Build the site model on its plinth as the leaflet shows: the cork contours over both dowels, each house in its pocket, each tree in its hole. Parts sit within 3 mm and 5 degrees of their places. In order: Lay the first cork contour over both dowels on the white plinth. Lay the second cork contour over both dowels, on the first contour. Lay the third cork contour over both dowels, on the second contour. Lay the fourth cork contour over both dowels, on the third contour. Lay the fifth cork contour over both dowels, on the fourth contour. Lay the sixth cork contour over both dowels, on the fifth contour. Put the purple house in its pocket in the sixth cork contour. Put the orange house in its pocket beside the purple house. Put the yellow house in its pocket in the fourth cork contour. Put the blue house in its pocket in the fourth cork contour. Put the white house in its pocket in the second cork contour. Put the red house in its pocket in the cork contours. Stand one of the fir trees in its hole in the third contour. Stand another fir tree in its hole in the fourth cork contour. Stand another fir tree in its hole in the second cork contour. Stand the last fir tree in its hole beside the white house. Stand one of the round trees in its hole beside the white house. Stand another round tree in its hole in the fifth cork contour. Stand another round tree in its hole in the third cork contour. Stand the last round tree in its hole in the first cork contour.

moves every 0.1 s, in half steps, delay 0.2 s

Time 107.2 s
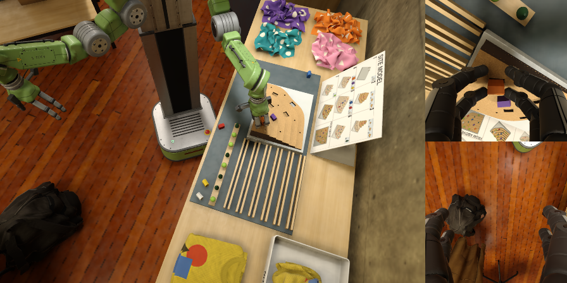C564 R345698381500600500596500473126t518426647i518574647m482574647r482426647e396662432 L554725387521598495480509598022t518519646i518481647m482481646r482520646e516673463

L504502501504498512500
L506504500505498517500
L508502501505500517500m500504500
L508502501504500514500
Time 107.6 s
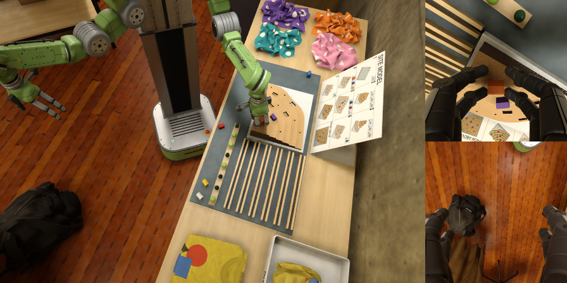C564 R345698381500600500596500473126t518426647i518574647m482574647r482426647e396662432 L553726387516599497479506598022t518519646i518481647m482481646r482519646e517671460

L506500500504500512500
L506502500503500510500r500495500
L504502501502500507500
hold
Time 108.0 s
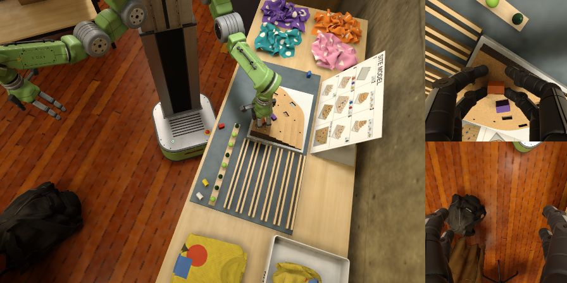C564 R345698381500600500596500473126t518426647i518574647m482574647r482426647e396662432 L555726387507600501479501598022t518519646i518481647m482481647r482519646e520669457

hold
Lt500502500i500497500m500502498r500498498
Lt500508500i500491500m500495498r500505498
Lt500511500i500489500m500490499r500510499
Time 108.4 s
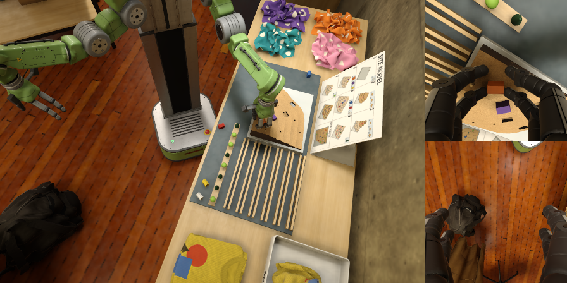C564 R345698381500600500596500473126t518426647i518574647m482574647r482426647e396662432 L555726386504600501479500598022t518519646i518481647m482480647r482519647e521669456

Lm500489499r500511499
Lm500493501r500508501
hold
L501498503r500501501
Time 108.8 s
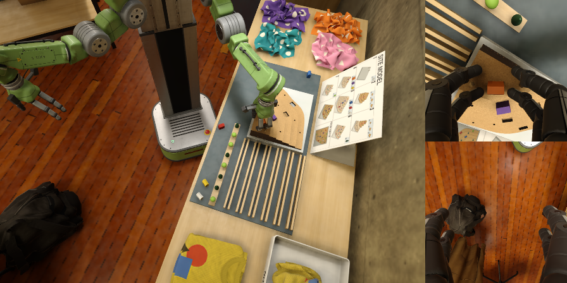C564 R345698381500600500596500473126t518426647i518574647m482574647r482426647e396662432 L555727386504600501479500598043t518530647i518471647m482471646r482528646e521669456

L501490503
L501478503
L501466503
L501458503
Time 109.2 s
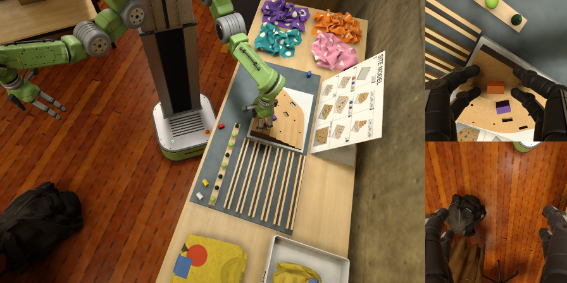C564 R345698381500600500596500473126t518426647i518574647m482574647r482426647e396662432 L555725386505600501479500598045t518531646i518470647m482469647r482531647e521668456

L501462503
L500472500
L502484501
hold
